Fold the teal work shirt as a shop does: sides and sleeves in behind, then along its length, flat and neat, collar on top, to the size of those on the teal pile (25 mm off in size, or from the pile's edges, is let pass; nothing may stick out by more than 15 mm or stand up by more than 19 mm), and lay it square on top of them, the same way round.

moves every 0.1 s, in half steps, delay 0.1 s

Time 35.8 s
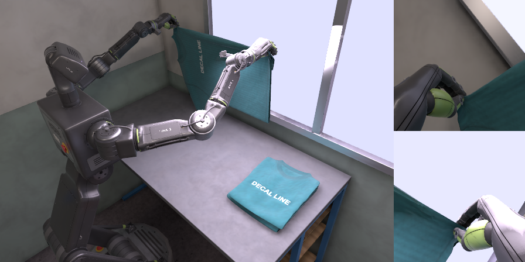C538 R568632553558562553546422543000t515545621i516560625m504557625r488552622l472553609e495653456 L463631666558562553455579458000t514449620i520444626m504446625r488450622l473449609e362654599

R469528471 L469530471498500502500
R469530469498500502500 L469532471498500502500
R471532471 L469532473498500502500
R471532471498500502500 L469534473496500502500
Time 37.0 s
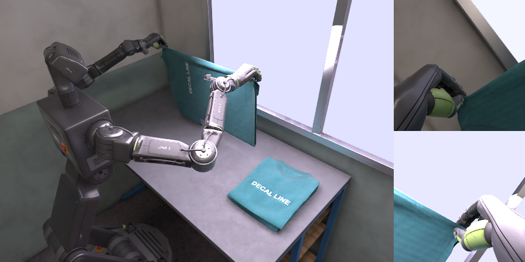C538 R550654536554569549551427547000t515545621i516560625m504557625r488552622l472553609e494666431 L445653649553569550450573453000t514449620i520444626m504446625r488450622l473449609e338669600

R471532473494500505500 L471534475494500505500
R473534473494500505500 L471534475494500505500
R473534475496500504500 L471534475494500505500
R473534475497500506500 L471536475497500506500
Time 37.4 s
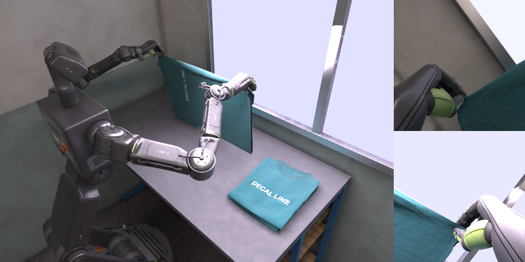C538 R544662530551572546553431549000t515545621i516560625m504557625r488552622l472553609e493669424 L439661643551572547448569451000t514449620i520444626m504446625r488450622l473449609e330671599

R473534473495500507500 L471536475497500506500
R473534473494500505500 L471534475494500505500
R473534475496500504500 L471534475494500505500e469496493
R473534475494500505500 L471536477495500507500
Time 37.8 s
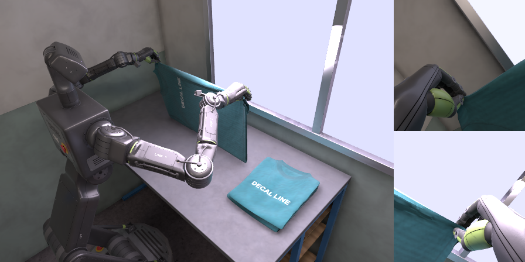C538 R538670524548576544556435551000t515545621i516560625m504557625r488552622l472553609e490670417 L433669637548575545445566448000t514449620i520444626m504446625r488450622l473449609e323672597

R473534475495500507500 L473536477495500507500
R473534475495500507500 L473536475495500507500
R473536475496500504500 L473534475496500504500
R475536474496500504500 L471534475496500504500
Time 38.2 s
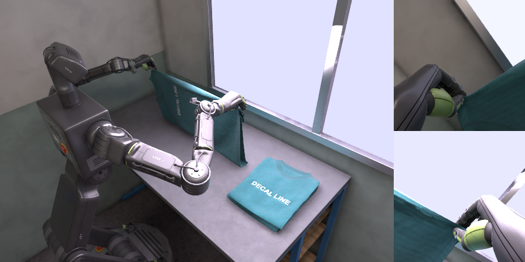C538 R532678519545579541558439554000t515545621i516560625m504557625r488552622l472553609e488670411 L427678632545579542442561446000t514449620i520443626m504446625r488450622l473449609e316671595

R475534472494500505500 L471534475495500507500
R473534475494500505500 L471534477495500507500
R473534475494500505500 L473536477494500505500
R473534475496500504500 L473536475496500504500
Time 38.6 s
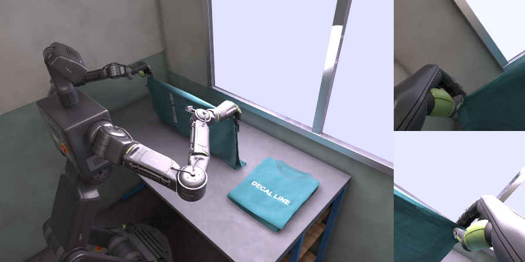C538 R527685514543581539560442555000t515545621i516560625m504557625r488552622l472553609e485670405 L422685627543581539440558444000t514449620i520443626m504446625r488450622l473449609e310671592

R473534475496500504500 L471534475496500504500
R473534475496500504500 L471534475496500504500
R473534473496500504500 L473534475494500505500
R473534473494500505500 L471536477494500505500
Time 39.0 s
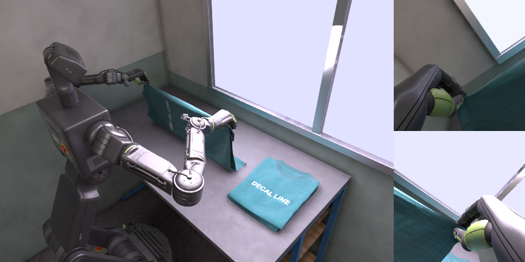C538 R521694508540584536562446557000t515545621i516560625m504557625r488552622l472553609e482669400 L416694621540584537439554443000t514449620i520443626m504446625r488450622l473449609e304669590

R473536475494500505500 L471536477497500506500
R473536475496500504500 L471534475497500506500
R473534475496500504500 L473534477496500504500
R473534475496500504500 L473536477496500504500
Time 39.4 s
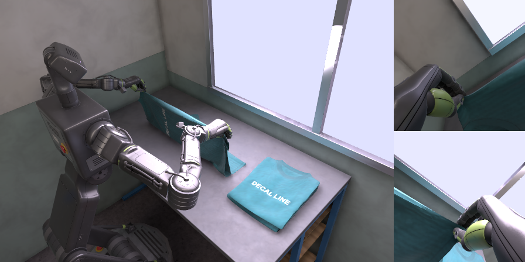C538 R515703503537587533564450559000t515545621i516560625m504557625r488552622l472553609e480667395 L410702616537587534436550441000t514449620i520443626m504446625r488450622l473449609e299667588

R475536474496500504500 L471536475496500504500
R473536475496500504500 L471536475496500504500
R473536475496500504500 L471536477496500504500
R475534474496500504500 L473536477496500504500
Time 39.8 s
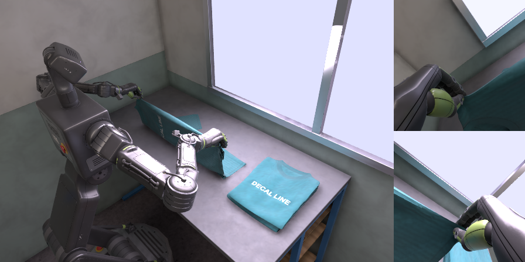C538 R509711497534589531565454560000t515545621i516560625m504557625r488552622l472553609e478665392 L404711610534589531435547440000t514449620i520443626m504446625r488450622l473449609e296664586

R473534475496500504500 L473536475496498504500
R473536475496500504500 L473536475496498504500
R475536474496500504500 L473536477496500504500
R473536475496500504500 L471536477496500504500
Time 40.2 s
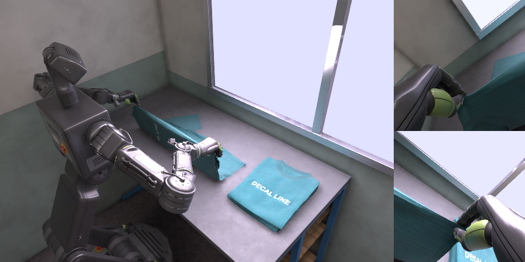C538 R503719492531590529566457561000t515545621i516560625m504557625r488552622l472553609e476663389 L398719605532590529434543438000t514449620i520443626m504446625r488450622l473449609e294663584

R473536475496500502500 L471534477496500504500
R475536474496500502500 L471536477496500504500
R475534474496500504500 L473536475496500504500
R473534475496500504500 L473536475496500504500
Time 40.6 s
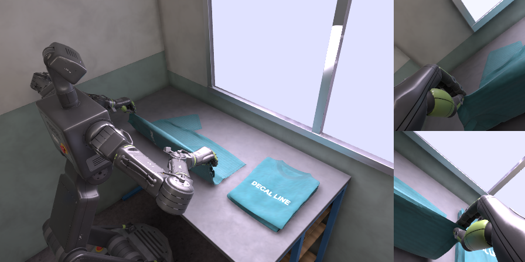C538 R497728487529592527567460563000t515545621i516560625m504557625r488552622l472553609e475663388 L392727600529592527433540437000t514449620i520443626m504445625r488450622l473449609e292662583

R473534475496500504500 L473534477496500504500
R473536475496500504500 L471536477496500504500
R473536475496500502500 L471536475498500504500
R473534475496500502500 L471534475498500504500
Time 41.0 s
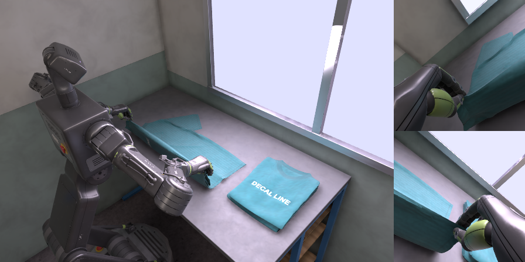C538 R491736481526593524568464564000t515545621i516560625m504557625r488552622l472553609e474663387 L387735594527593524432536436000t514449620i520443626m504445625r488450622l473449609e291662583

R473532475 L471534475498500504500
R473534475498500502500 L471534475496500504500
R473534475496500504500 L471534475
R473532473 L471532475498500502500
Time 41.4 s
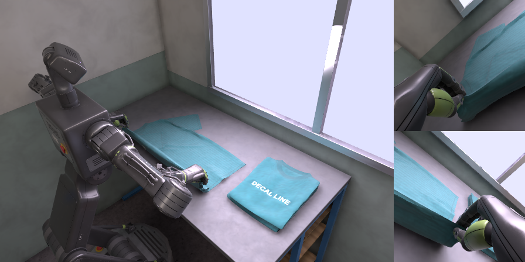C538 R485743475525594523569466564000t515545621i516560625m504557625r488552622l472553609e473664387 L380743588524594522431533436000t514449620i520443626m504445625r488450622l473449609e291663582

R473532473 L471532473498500502500
R471532473498500502500 L471532473498500502500
R471530473 L471532475498500502500
R475526474498502502500 L474526479498500502500
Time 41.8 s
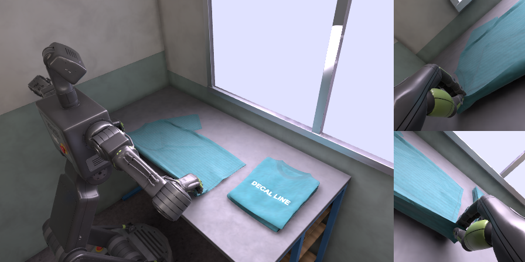C538 R480750470523595522569468565000t515545621i516560625m504557625r488552622l472553609e472667386 L375750583524595521431532435000t514449620i520443626m504445625r488450622l473449609e290666581

R480522480 L478522480
R484516486498500500500 L484516486500500502500
R489510489 L489510491
R495504494 L493504495498500502500
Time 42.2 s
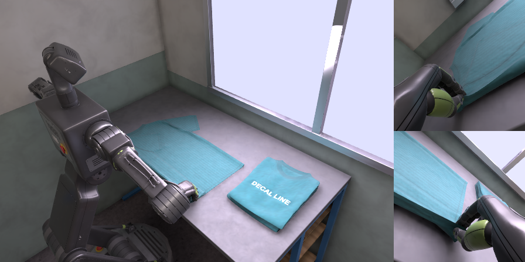C538 R474756465522595520570470565000t515545621i516560625m504557625r488552622l472553609e471669386 L369756578523595521430531435000t514449620i520443626m504445625r488450622l473449609e290668580

R500502498
hold
L500500502
hold
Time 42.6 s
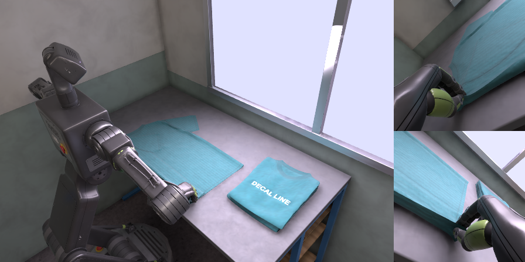C538 R473757464522595520570470565000t515545621i516560625m504557625r488552622l472553609e471669386 L369757577522596520430530435000t514449620i520443626m504445625r488450622l473449609e290668580

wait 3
R500498498 L498498498
R498500496 L496500496
R493500493 L491500495
R491500491 L489500493
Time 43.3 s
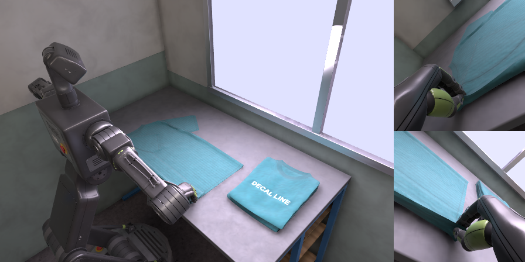C538 R473757464522595520570470565000t515545621i516560625m504557625r488552622l472553609e471669386 L368757577522595520430530435000t514449620i520443626m504445625r488450622l473449609e290668580

R489500489 L489502489
R489502489 L487502487
R487502487 L487500487
R487502487 L487502489
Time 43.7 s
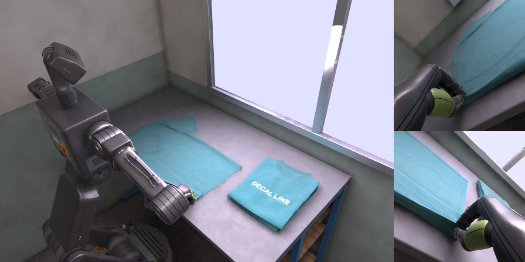C538 R470757461522595520570470565000t515545621i516560625m504557625r488552622l472553609e471669385 L365757574522595520430530435000t514449620i520443626m504445625r488450622l473449609e289668580

R489502489 L487502489
R491500491 L489502491
R493500493 L493500495
R495500494 L496500496
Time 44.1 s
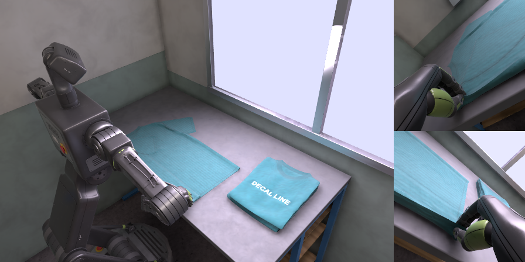C538 R468757459522595520570470565000t515545621i516560625m504557625r488552622l472553609e470669385 L363757572522595520430530435000t514449620i520443626m504445625r488450622l473449609e289667579

hold
L498500500
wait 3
Rt505530483 Lt505476485
Rt504522489i504480492m501491496r500501500l500502500 Lt504484491i500518492m500508496r500499500l500498500
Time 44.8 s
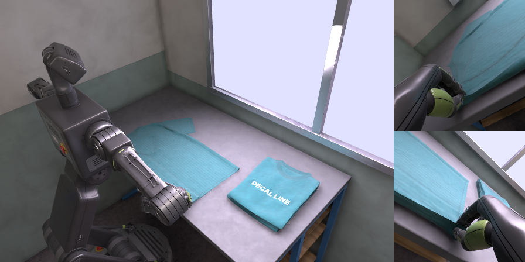C538 R467758459522595520570470565000t515545621i516560625m504557625r488552622l472553609e470669385 L362758572522595520430530435000t514449620i520443626m504445625r488450622l473449609e289667579

Rt501505498i504489497m500496498r500504500l500504500 Lt502500500i500508497m500502498r500495500l499494500
Rt499493503i502496500m500500499r500506500l500506500 Lt501513504i500501499m500498500r500493500l500493500
Rt498491503i501497500m500501500 Lt500516505i499500499m501498500r500494500l500494500
Rt498492502i501497499 Lt501516505
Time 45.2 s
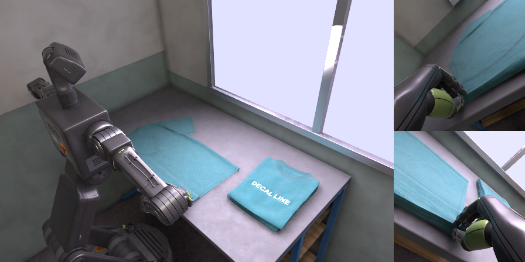C538 R467758459522595520570470565002t516541623i520558626m504557625r488556622l472558609e470669385 L362758572522596520430530435000t515455622i521442626m504444625r488445622l472443609e289667579

R500500500500500502500t498492501i501502500m500503501r500503500l500503500 Lt500512502i500498500m500497500r500496500l500496500
Rt499496500i500503500m500502500 Lt500504500i500497500
Rt500499500 Lt500500499
R502498502
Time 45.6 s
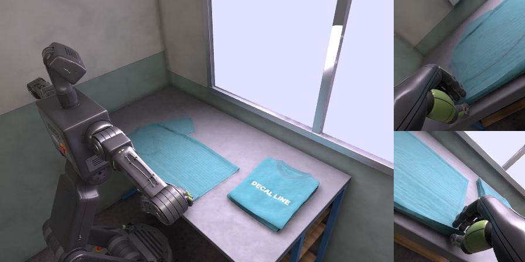C538 R467758458522596520570471565011t515533625i521559626m504559625r488559622l472562609e470668385 L362758572522596520430530435012t515468625i521441625m504441625r488440622l472438609e289667579

Rt500498500i500503500m500503500r500503500l500503500 Lt500501500i500497500m500497500r500497500l500497500
hold
hold
hold
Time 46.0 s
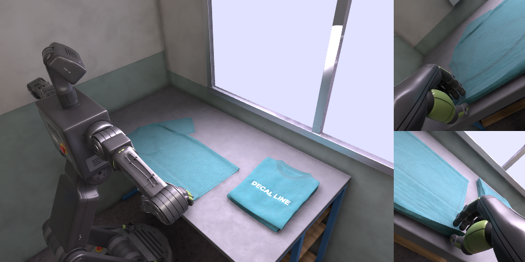C538 R468758459522596520570471565016t515531625i521562626m504562625r488562622l472565609e470668385 L362758572522596520430530435015t515468624i521438625m504438625r488437622l472435609e289667579

Rt500497500i500503500m500503500r500503500l500503500 Lt500503500i500497500m500497500r500497500l500497500
hold
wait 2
Rt501497500i500503500m500503500r500503500l500503500 Lt500503500i500497500m500497500r500497500l500497500
hold
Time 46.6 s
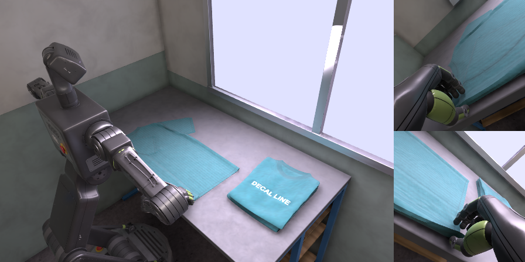C538 R468758459522596520570471565022t514528625i521565626m504565625r488565622l472567609e470668385 L362758572522596520430530435021t515471624i521435625m504435625r488434622l472433609e289667579

hold
hold
Rt500497500i500503500m500503500r500503500l500503500 Lt500503500i500497500m500497500r500497500l500497500
hold
hold
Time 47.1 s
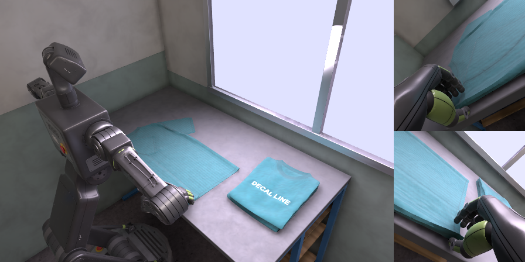C538 R468758459522596520570471565030t515525625i521569626m504569625r488570622l472572609e470668385 L362758572522596520430530435029t515475624i521431625m504431625r488430622l472428609e289667579

hold
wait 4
R502500502 L502500504
hold
hold
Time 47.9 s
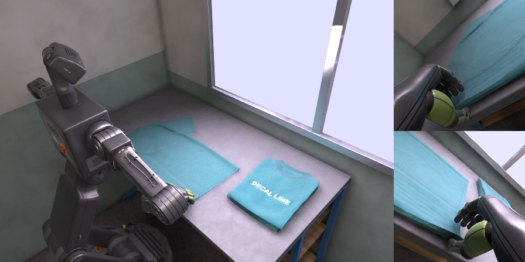C538 R468758459522596520570471565032t515523625i521570626m504570625r488571622l472573609e470668385 L363758572522596520430530435031t515476624i521429625m504430625r488429622l472427609e289667579

Lt501501500
hold
Rt500499500i500501500m500501500r500501500l500501500 Lt501502500i500499500m500499500r500499500l500499500
R500494500 L498494500
R498488498t500497500i500502500m500502500r500503500l500503500 L498488498t500504500i500498500m500498500r500498500l500497500
R498480496t500498500m500502500 L496480498m500498500
R498474496t500497500i500503500m500503500r500503500l500503500 L496474498t500503500i500497500m500497500r500497500l500497500
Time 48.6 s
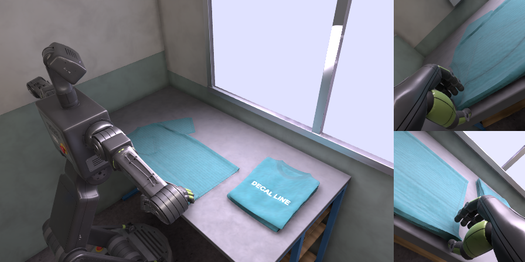C538 R467756458522596520570471565036t515522625i521572626m504572625r488573622l472575609e470667385 L362756572522596520430530435036t515479624i521428625m504428625r488427622l472425609e289666579

R500468498 L498468498t500502500
R502462498t500496500i500504500m500503500r500503500l500503500 L500464500t500503500i500497500m500497500r500496500l500497500
R504460502498500500500 L502462504
R507462505498500502500t500497500i500503500m500503500r500503500l500503500 L505462508498500502500t500503500i500497500m500497500r500497500l500497500
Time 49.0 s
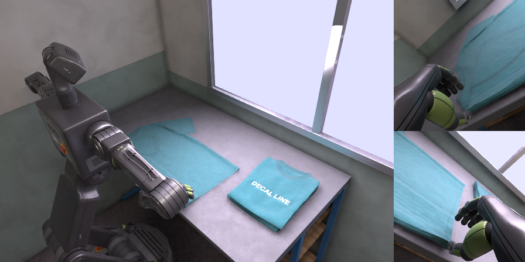C538 R467749458522596520570471565043t515518625i521576626m504575625r488576622l472578609e471661384 L362749572522596520430529435042t515482624i521425625m504425625r488424622l472422609e288660580

R509466507498500502500 L509464509
R507480505 L507474507498500502500
hold
L502496502
